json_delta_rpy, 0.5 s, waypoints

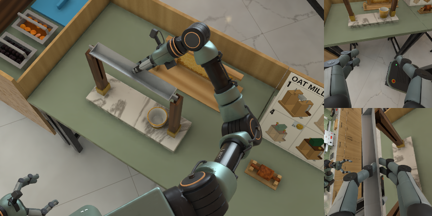R 539 -297 340, 28 71 -65, 38 -70 -60, 0, tips 0 -8 145, 12 7 147, -12 8 146. L 363 138 196, 24 -75 -62, -96 -27 -4, 86, tips 0 52 145, 12 -51 147, -12 -50 147. Base. Camera -10 -87 1365, 35 -19 -92, -48 -88 0

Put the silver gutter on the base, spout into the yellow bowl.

{"right": {"position": {"x": 0.0, "y": -0.3, "z": -15.6}, "rotation": {"roll": -1.0, "pitch": 2.1, "yaw": 0.0}, "thumb": {"thumb_x": 0.0, "thumb_y": 23.8, "thumb_z": -14.3}, "index": {"index_x": 0.0, "index_y": -21.4, "index_z": -11.4}, "middle": {"middle_x": 0.0, "middle_y": -18.7, "middle_z": -9.6}}, "left": {"position": {"x": -0.1, "y": 0.1, "z": 0.0}, "rotation": {"roll": -0.1, "pitch": 0.0, "yaw": 0.0}, "thumb": {"thumb_x": 0.0, "thumb_y": -0.2, "thumb_z": 0.0}, "index": {"index_x": 0.0, "index_y": -0.3, "index_z": 0.0}, "middle": {"middle_x": 0.0, "middle_y": -0.3, "middle_z": 0.0}}, "base": {"forward": 0.1, "left": 0.1, "turn_left": 0.0}}
